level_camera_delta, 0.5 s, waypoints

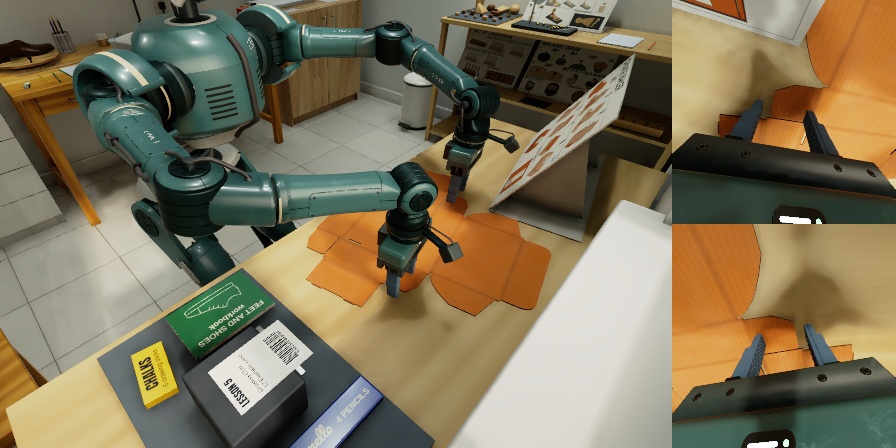R 113 525 465, 3 100 5, -56 6 -83, 55. L 275 513 722, -4 100 -7, -54 -8 -84, 58. Base. Camera 1339, -1 64 76, 100 1 0

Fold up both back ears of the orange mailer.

R500509500501500500500 L501519499500500500497 B500500500
